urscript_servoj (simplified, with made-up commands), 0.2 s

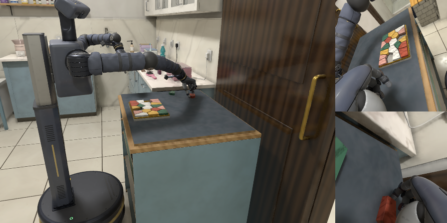R joints 92 4 -118 46 75 -38 18, 769 -49 868, 25 -32 -91, 82 58 2, 32, tips 15 14 124, 15 79 126, 6 44 73, -10 40 64, -21 39 58. L joints 115 71 -101 133 116 -59 -19, 360 165 1024, 0 0 -100, -22 97 0, 40, tips 15 -9 125, 15 -85 126, 7 -44 74, -10 -41 66, -21 -39 60. Torso joints 642. Base. Camera -26 -1372 1334, 40 84 -36, 91 -42 1
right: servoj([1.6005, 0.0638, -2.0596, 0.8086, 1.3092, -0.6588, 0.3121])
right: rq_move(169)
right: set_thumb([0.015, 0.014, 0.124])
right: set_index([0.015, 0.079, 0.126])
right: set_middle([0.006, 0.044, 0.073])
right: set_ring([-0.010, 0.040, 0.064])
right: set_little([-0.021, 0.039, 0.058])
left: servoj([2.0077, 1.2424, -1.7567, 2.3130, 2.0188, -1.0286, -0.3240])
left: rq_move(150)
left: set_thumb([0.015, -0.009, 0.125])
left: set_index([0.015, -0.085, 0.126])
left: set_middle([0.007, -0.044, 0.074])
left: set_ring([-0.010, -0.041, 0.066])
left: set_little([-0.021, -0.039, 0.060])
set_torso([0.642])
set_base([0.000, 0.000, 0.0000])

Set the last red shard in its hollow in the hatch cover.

right: servoj([1.6021, 0.0644, -2.0588, 0.8099, 1.3097, -0.6600, 0.3116])
right: rq_move(209)
right: set_thumb([0.016, 0.026, 0.123])
right: set_index([0.016, 0.068, 0.124])
right: set_middle([0.006, 0.044, 0.070])
right: set_ring([-0.010, 0.040, 0.061])
right: set_little([-0.021, 0.039, 0.056])
left: rq_move(149)
left: set_ring([-0.010, -0.041, 0.065])
set_base([0.000, 0.000, -0.0001])
